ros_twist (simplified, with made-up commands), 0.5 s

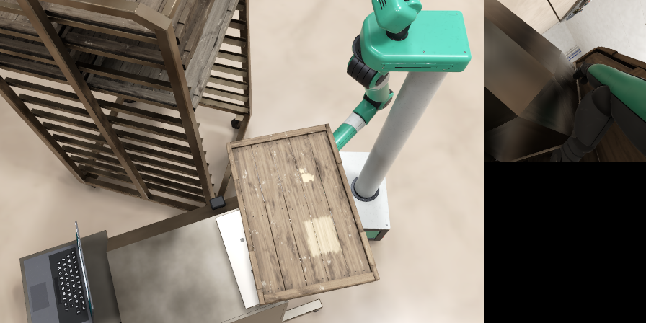R 294 357 990, 71 58 41, -62 79 -5, 119, tips 21 -45 130, 30 160 130, 5 160 131. Camera 434 1003 2758, 5 -43 -90, -100 -4 -4

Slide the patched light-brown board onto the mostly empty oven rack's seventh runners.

twist: {linear: {x: 0.003, y: 0.002, z: 0.043}, angular: {x: 0.00, y: 0.00, z: 0.00}}
gripper: {position: 0.119}
thumb: {thumb_x: 0.000, thumb_y: 0.000, thumb_z: 0.000}
index: {index_x: 0.000, index_y: 0.000, index_z: 0.000}
middle: {middle_x: 0.000, middle_y: 0.000, middle_z: 0.000}
